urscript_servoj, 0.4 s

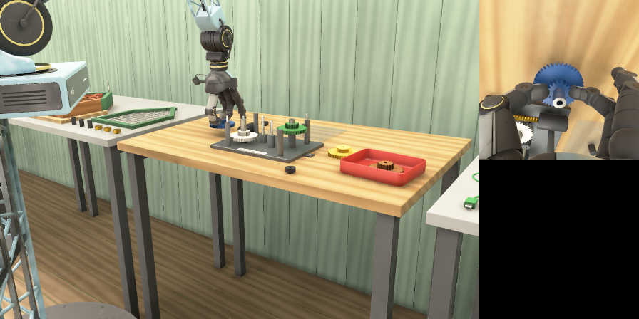R joints -33 45 6 107 -9 26 -6, 569 398 47, 2 3 -100, 63 78 4, 29, tips 0 -27 158, 30 96 176, 0 25 160, -30 98 175. Torso joints 544. Base. Camera 354 -1092 387, 17 94 -30, 98 -19 -3
servoj([-0.5724, 0.7902, 0.1095, 1.8712, -0.1486, 0.4527, -0.1081])
rq_move(206)
set_thumb([0.000, -0.027, 0.158])
set_index([0.030, 0.096, 0.176])
set_middle([0.000, 0.025, 0.160])
set_ring([-0.030, 0.098, 0.175])
set_torso([0.544])
set_base([0.000, 0.000, 0.0000])

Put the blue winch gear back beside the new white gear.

servoj([-0.4739, 0.6949, 0.1377, 1.8945, -0.1445, 0.5283, -0.1864])
rq_move(231)
set_thumb([0.000, -0.023, 0.156])
set_middle([0.000, 0.018, 0.156])
set_ring([-0.030, 0.095, 0.176])
set_base([0.000, 0.000, 0.0004])
